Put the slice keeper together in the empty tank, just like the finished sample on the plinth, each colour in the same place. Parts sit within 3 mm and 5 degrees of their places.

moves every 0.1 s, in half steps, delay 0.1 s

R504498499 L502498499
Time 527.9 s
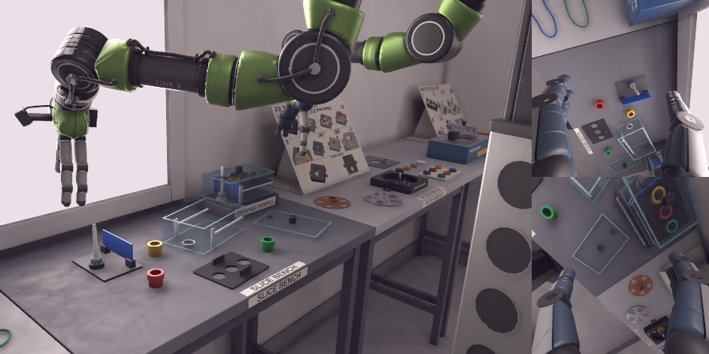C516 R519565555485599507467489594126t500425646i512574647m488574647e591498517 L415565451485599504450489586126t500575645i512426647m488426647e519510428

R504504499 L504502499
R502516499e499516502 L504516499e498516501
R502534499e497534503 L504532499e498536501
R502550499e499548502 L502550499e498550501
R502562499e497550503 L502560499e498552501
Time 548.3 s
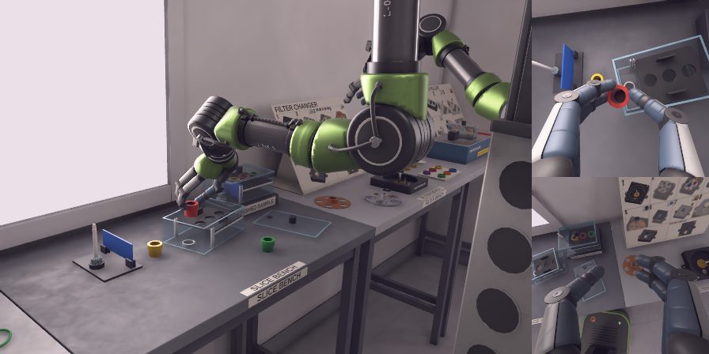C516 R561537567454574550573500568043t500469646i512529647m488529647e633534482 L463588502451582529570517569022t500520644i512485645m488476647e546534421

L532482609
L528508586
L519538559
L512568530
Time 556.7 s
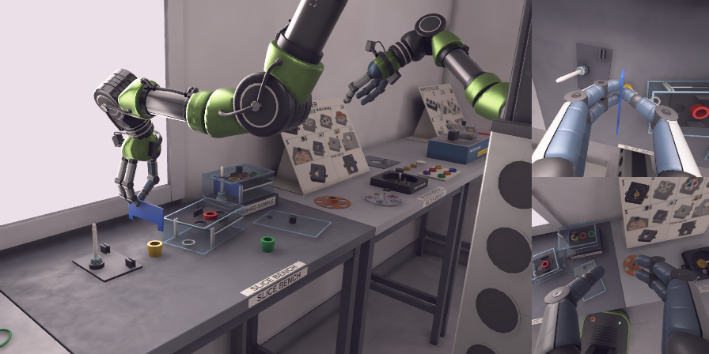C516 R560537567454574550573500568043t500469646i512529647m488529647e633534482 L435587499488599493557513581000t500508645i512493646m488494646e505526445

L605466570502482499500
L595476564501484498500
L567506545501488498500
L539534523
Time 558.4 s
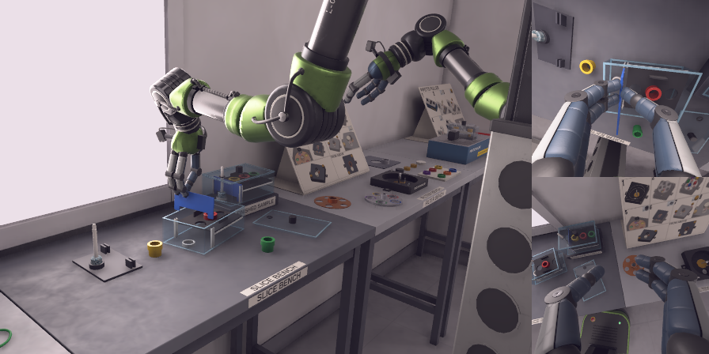C516 R561537567454574549573500568043t500469646i512529647m488529647e633534482 L456587513490599492546512588000t500508645i512493646m488494646e518530445

L499508498501500489500
L499508498499502488500
L498506501
L498504501498500494500
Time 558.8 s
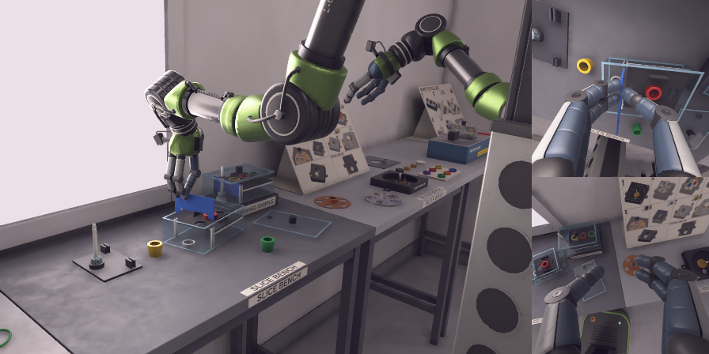C516 R561537567454574549573500568043t500469646i512529647m488529647e633534482 L455589513495600492547510588000t500508645i512493646m488494646e516530446

L499506498
L498504501
L494504502
L496504501501500502500
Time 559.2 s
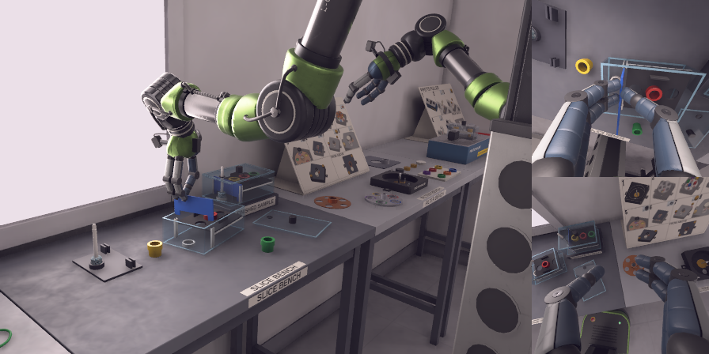C516 R561537567454574549573500568043t500469646i512529647m488529647e633534482 L455590513497600491547509588000t500508645i512493646m488494646e514529447

L500506500503500505500
L506508498504500507500
L507508496504500509500
hold
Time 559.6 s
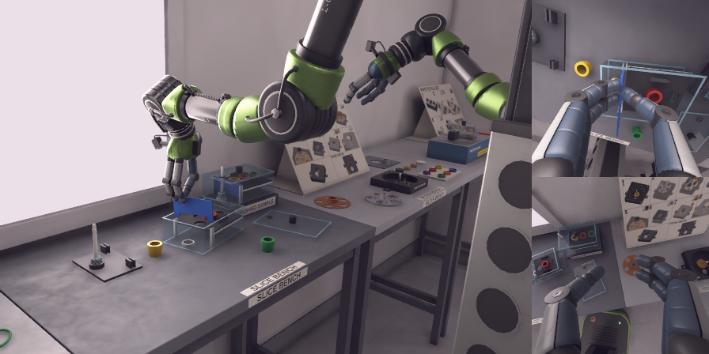C516 R560537567454574549573500568043t500469646i512529647m488529647e633534482 L455591513495600493547509588000t500508645i512493646m488494646e515529447

hold
hold
hold
L502500499502502501500
L504502499502504501500
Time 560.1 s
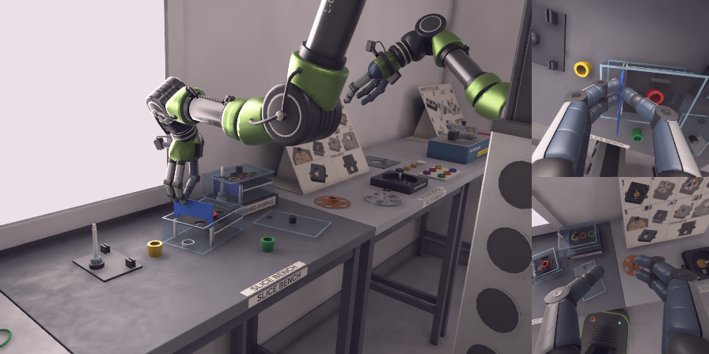C516 R561537567454574549573500568043t500469646i512529647m488529647e633534482 L455592513493600493547509588000t500508645i512493646m488494646e517530445

L504506499
L501510498
L501512498
L501512498
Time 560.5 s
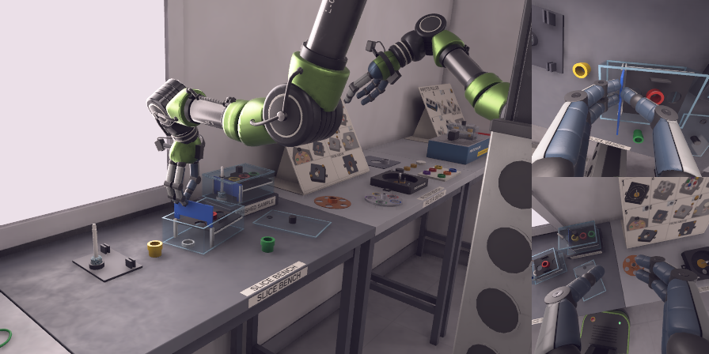C516 R561537567454574549573500568043t500469646i512529647m488529647e633534482 L455593513492600494548509587000t500508645i512493646m488494646e517530445

L502512499
L502514499
L502512499
L502512499
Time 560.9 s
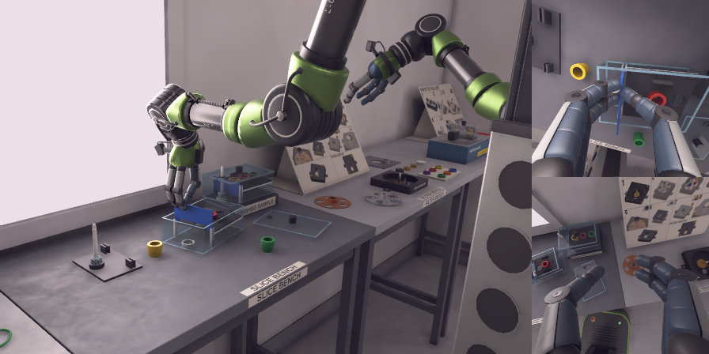C516 R560537567454574549573500568043t500469646i512529647m488529647e633534482 L455596513492600494548509587000t500508645i512493646m488494646e517530445

L502512499
L500512500
L500512500
L501512498
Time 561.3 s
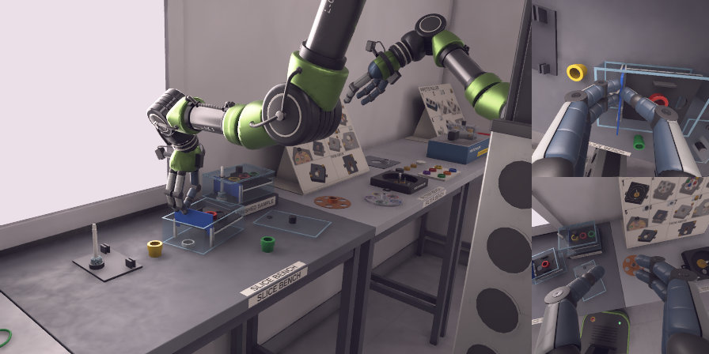C516 R561537567454574549573500568043t500469646i512529647m488529647e633534482 L455598513492600494548509587000t500508645i512493646m488494646e517530445

L501514498
L501512498
L500512500
L500512500
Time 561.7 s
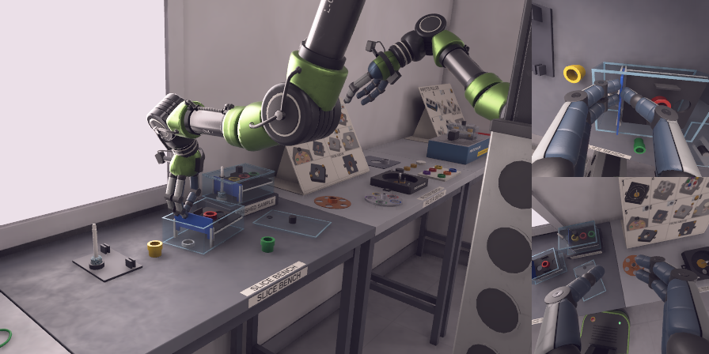C516 R561537567454574549573500568043t500469646i512529647m488529647e633534482 L455601513492600494548509587000t500508645i512493646m488494646e516530446

L502512499
L502512499
L501512498
L501514498
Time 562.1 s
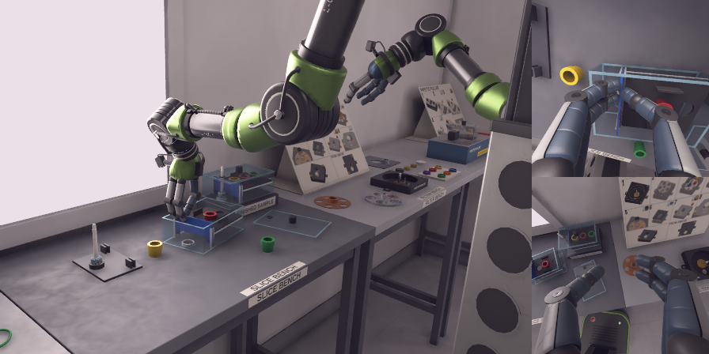C516 R561537567454574549573500568043t500469646i512529647m488529647e633534482 L455603513492600494548509587000t500508645i512493646m488494646e516529446

hold
hold
L502500499
hold
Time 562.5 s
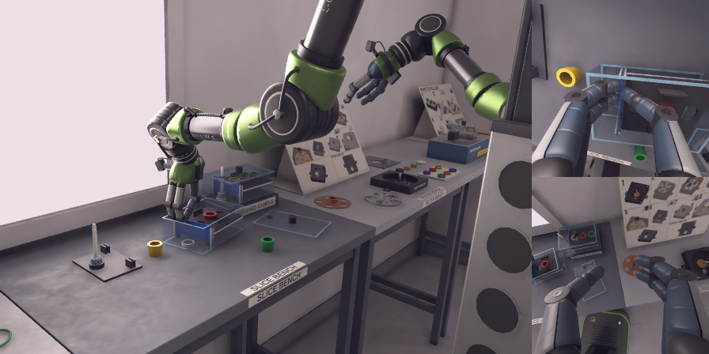C516 R561537567454574549573500568043t500469646i512529647m488529647e633534482 L455605513492600495548509587000t500508645i512493646m488494646e516529446

hold
Lt500491496
Lt500496498i500503498m500504498
Lt500501500i500499500m500499500
Lt500502500i500498500m500498500
L501498498t500502500i500498500m500498500
L501494498
L501472498t500501500
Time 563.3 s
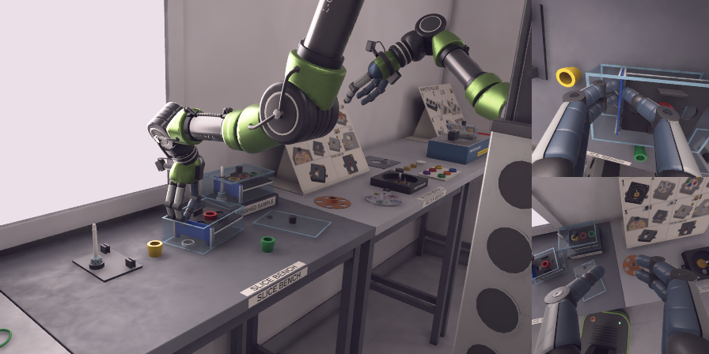C516 R561537567454574549573500568043t500469646i512529647m488529647e633534482 L455605513492600495548509587002t500510645i512491646m488492647e516529446

L499450496501504502500t500504500i500496500m500494500
L495442489506514507500t500513501i500487501m500486500
L490450478509524512500t500519501i500481501m500480500
L484468463515538517500
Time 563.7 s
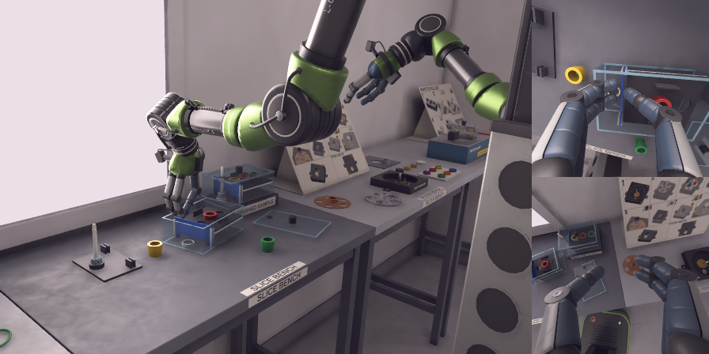C516 R560537567454574549573500568043t500469646i512529647m488529647e633534482 L455599513490599496551509586011t500515645i512487646m488487647e517530445

L477482452520550522500
L476490446523558525500
L473494445524560527500
L473494443524560529500
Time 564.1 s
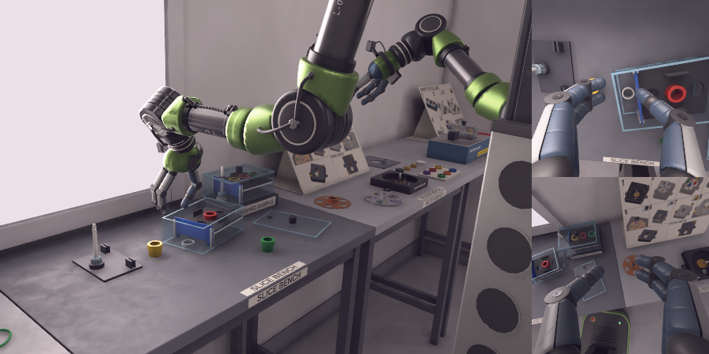C516 R561537567454574549573500568043t500469646i512529647m488529647e633534482 L451594506479597511571507570042t500530646i512471647m488471647e521532439

L473496445524560527500
L476504448521556526500
L478516456518548522500
L486546469512534515500
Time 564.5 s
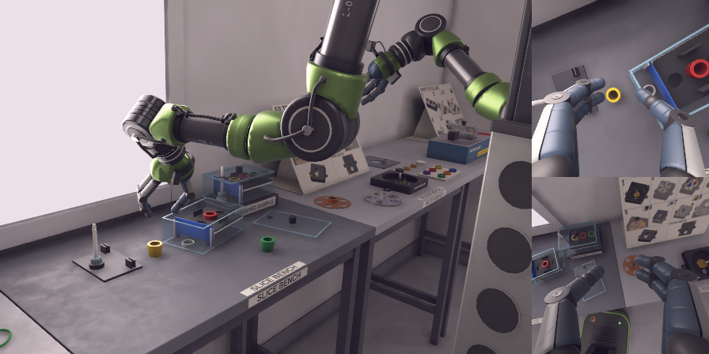C516 R561537567454574549573500568043t500469646i512529647m488529647e633534482 L445594496472589536591513539043t500531646i512471647m488471647e523533433

L492566484506518509500
L498556494
L499530498501502502500
L501508498
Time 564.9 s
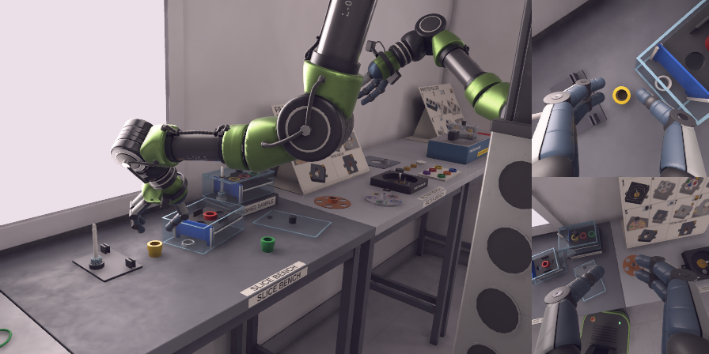C516 R560537567454574549573500568043t500469646i512529647m488529647e633534482 L444603493472586543594517529043t500531646i512471647m488471647e521532434

hold
hold
L502510499501498496500
L502524499502498491500
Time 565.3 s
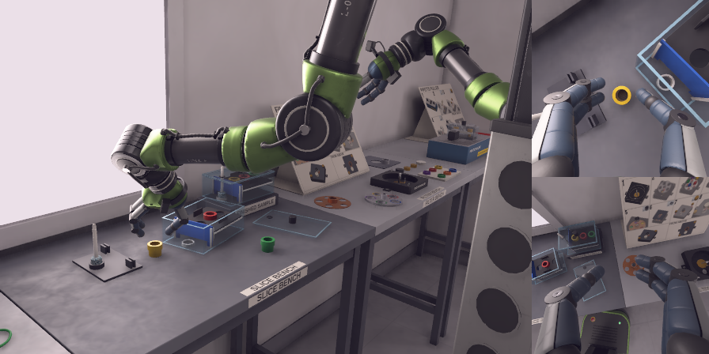C516 R561537567454574549573500568043t500469646i512529647m488529647e633534482 L444604493471586543594517529043t500531646i512471647m488471647e521532434

L501536498
L501536498t500495500i500505500m500504500
L501526498t500488500i500512500m500512500
L502514499t500496499i500503499m500503499
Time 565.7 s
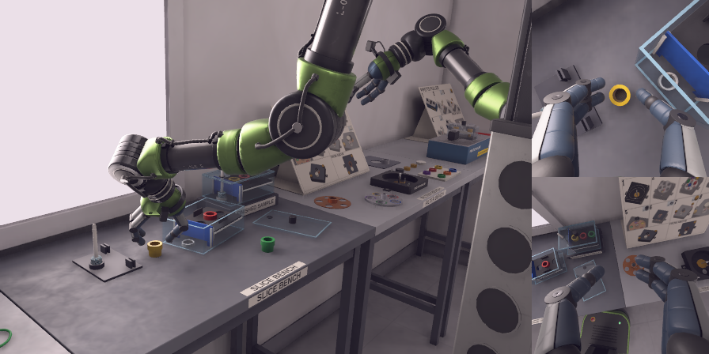C516 R560537567454574549573500568043t500469646i512529647m488529647e633534482 L444609493474586543595513530042t500530646i512472647m488471647e518532435

Lt500497500i500503500m500502500
Lt500498500i500502500m500501500
Lt500493498i500505499m500505499
Lt500490497i500508498m500508498
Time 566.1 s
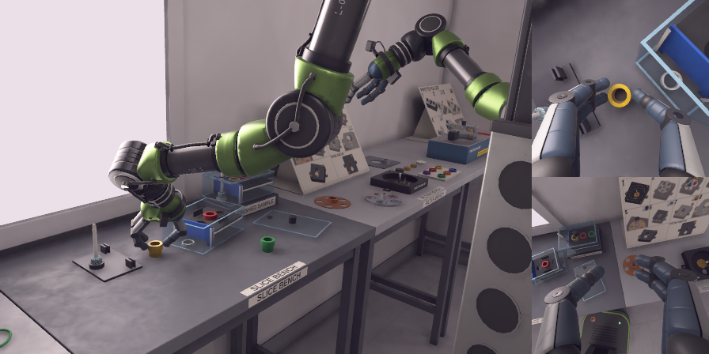C516 R561537567454574550573500568043t500469646i512529647m488529647e633534482 L444611493474586543595513530030t500524646i512478647m488476647e517532435

Lt500490497i500508498m500509498
hold
Lm500511497
L501492498i500502499
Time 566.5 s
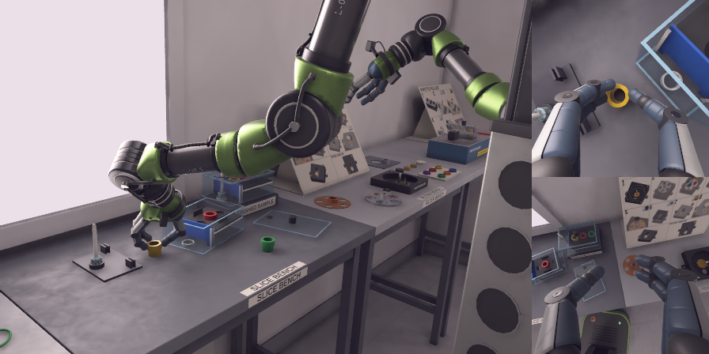C516 R560537567454574549573500568043t500469646i512529647m488529647e633534482 L444611493474586543595513530021t500519644i512486645m488476647e517532435

L501462498i500502499m500513496
L502428499
L510408508502504499500
L521410517502512499500
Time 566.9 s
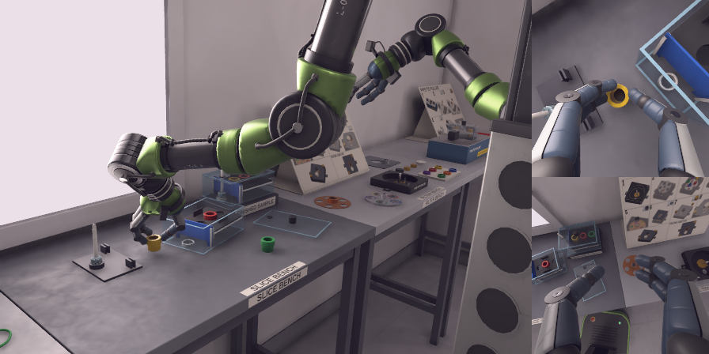C516 R560537567454574549573500568043t500469646i512529647m488529647e633534482 L443606493474586543595513530020t500519645i512487645m488476647e519532434

L538426536501522502500
L553446552501530502500
L568462569501538504500
L574470578501542504500
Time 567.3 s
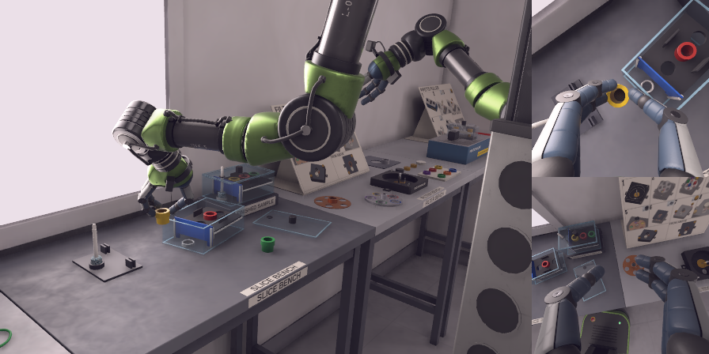C516 R561537567454574550573500568043t500469646i512529647m488529647e633534482 L450592500480586547598514517020t500519645i512487645m488476647e523533435

L576478579501544504500
L570486573501540504500
L553510552501530502500
L532536529500518500500
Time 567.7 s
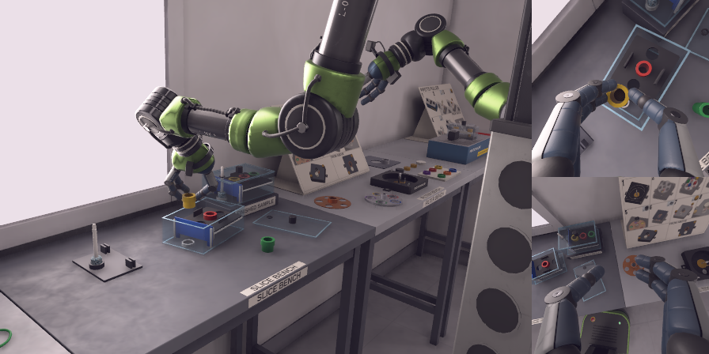C516 R560537567454574550573500568043t500469646i512529647m488529647e633534482 L462589512488586550598517495020t500519645i512487645m488476647e523532437

L515554511
L505560503
L502542499
L501522498
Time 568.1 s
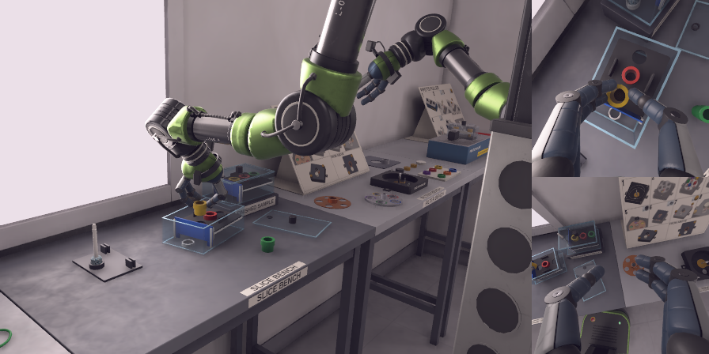C516 R561537567454574549573500568043t500469646i512529647m488529647e633534482 L466597516493586551598516487020t500519645i512487645m488476647e522532439

hold
hold
hold
hold
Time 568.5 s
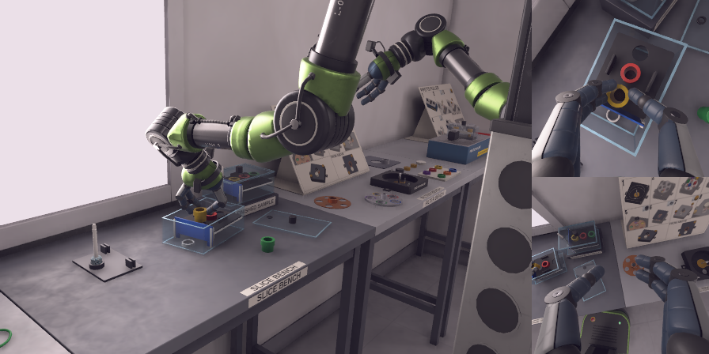C516 R561537567454574549573500568043t500469646i512529647m488529647e633534482 L466599516492586551598516487020t500519645i512487645m488476647e521532439

L502502499
L501504498
L501508498
L501508498
L502510499
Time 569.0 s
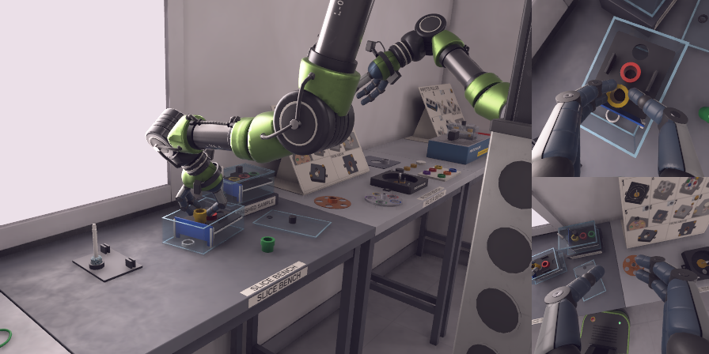C516 R561537567454574549573500568043t500469646i512529647m488529647e633534482 L466601516492586551598516487020t500519645i512487645m488476647e521532439

L502510499
L502512499
L502512499
L501510498
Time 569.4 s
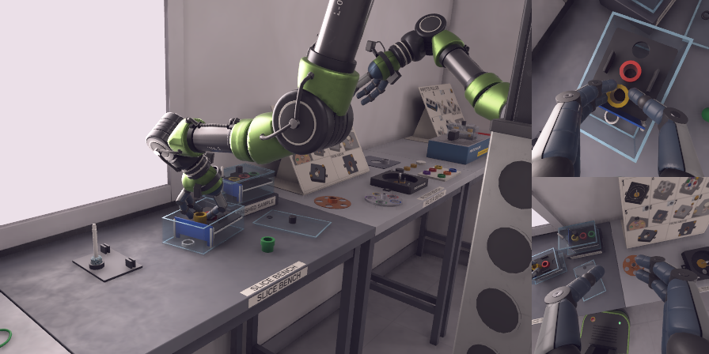C516 R561537567454574549573500568043t500469646i512529647m488529647e633534482 L466603516492586551598516487020t500519645i512487645m488476647e521532440

L501510498
hold
hold
hold
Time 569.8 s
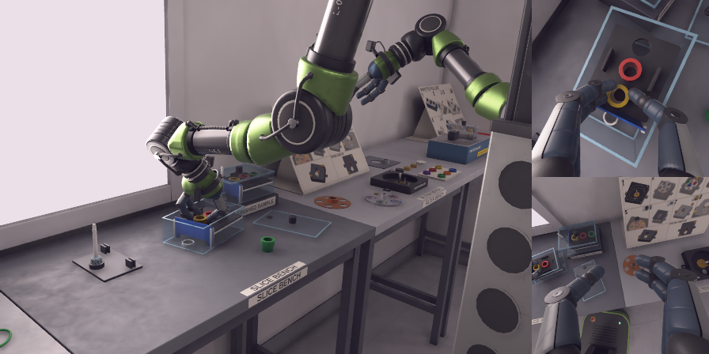C516 R561537567454574549573500568043t500469646i512529647m488529647e633534482 L466604516492586551598516487020t500519645i512487645m488476647e520532440

Lt500495499i500501500m500510497
Lt500498500m500503499
L502498499t500501500i500499500m500499500
L502498499t500502500i500497500m500498500
Lt500503500i500496500m500497500
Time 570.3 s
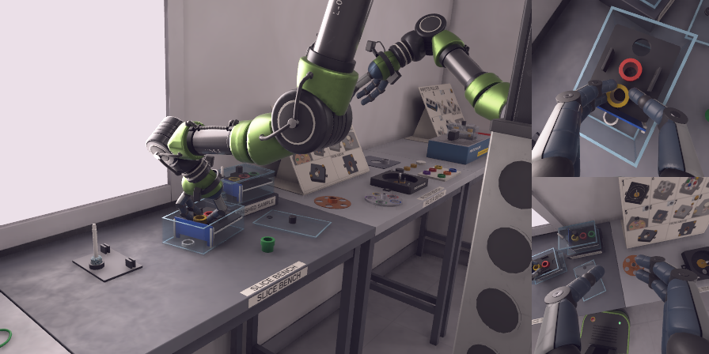C516 R561537567454574549573500568043t500469646i512529647m488529647e633534482 L466604516492586551598516487022t500520645i512487645m488475647e520532440

L502494499t500504500i500495500m500496500
L501470498t500504500
L505446497t500504500i500493501
L530442490t500506500i500490501m500498499
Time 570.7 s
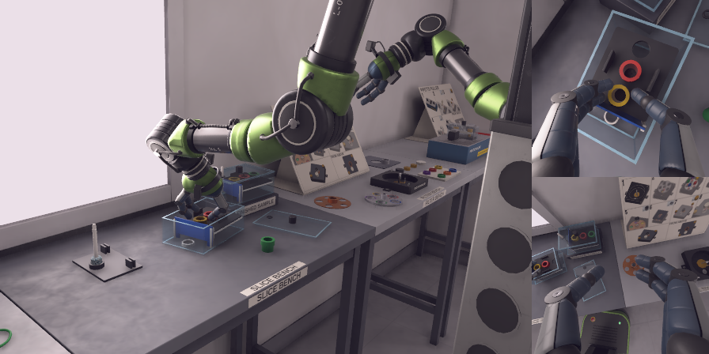C516 R560537567454574549573500568043t500469646i512529647m488529647e633534482 L466600516492586551598516487032t500525645i512481645m488471647e521532439

L560454483501502502500i500491502m500499500
L594472473t500504500i500493501
L616484468501504502500
L627492463500504500500
